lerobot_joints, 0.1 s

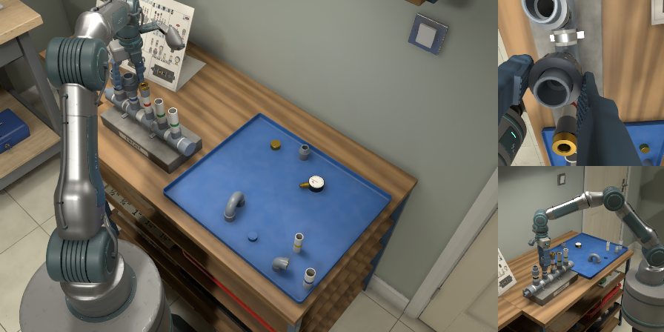R joints -38 35 77 0 67 151, 526 394 202, 0 1 -100, 92 -39 0, 54. Torso joints 96. Base. Camera -138 -607 1209, 48 40 -78, 65 -76 1
{"j1.pos": -38.3, "j2.pos": 35.4, "j3.pos": 77.2, "j4.pos": 0.5, "j5.pos": 66.9, "j6.pos": 151.0, "grip.pos": 60, "t1.pos": 96.0, "forward.pos": 0.0, "left.pos": 0.0, "turn_left.pos": 0.0}

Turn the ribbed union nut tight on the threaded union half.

{"j1.pos": -38.1, "j2.pos": 34.7, "j3.pos": 78.3, "j4.pos": 0.4, "j5.pos": 66.7, "j6.pos": 162.7, "grip.pos": 60, "t1.pos": 96.0, "forward.pos": 0.0, "left.pos": 0.0, "turn_left.pos": 0.0}
